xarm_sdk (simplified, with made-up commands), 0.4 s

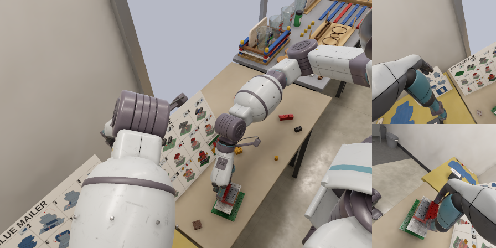R 418 106 107, 0 0 -100, -21 98 0, 37, tips 22 19 153, 22 96 154, 9 56 79. L 520 328 506, 0 0 -100, -100 0 0, 119, tips 22 14 152, 30 -130 154, 6 -130 154. Base. Camera 109 517 1052, 50 -46 -74, -76 -64 -12
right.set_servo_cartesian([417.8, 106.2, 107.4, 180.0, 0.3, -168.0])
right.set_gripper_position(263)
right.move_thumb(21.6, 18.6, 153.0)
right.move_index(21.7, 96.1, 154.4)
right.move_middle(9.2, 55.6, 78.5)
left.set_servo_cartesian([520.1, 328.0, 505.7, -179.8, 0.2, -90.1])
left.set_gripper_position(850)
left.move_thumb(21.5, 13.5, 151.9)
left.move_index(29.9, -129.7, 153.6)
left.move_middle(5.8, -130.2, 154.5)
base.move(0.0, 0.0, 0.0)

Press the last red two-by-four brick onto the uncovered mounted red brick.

right.set_servo_cartesian([417.7, 106.3, 89.8, 180.0, 0.2, -168.0])
right.set_gripper_position(154)
right.move_thumb(24.6, 55.1, 145.0)
right.move_index(26.3, 61.3, 146.5)
right.move_middle(9.2, 55.6, 79.1)
left.set_servo_cartesian([520.4, 328.2, 505.6, -179.8, 0.2, -90.1])
base.move(-0.1, 0.0, 0.0)
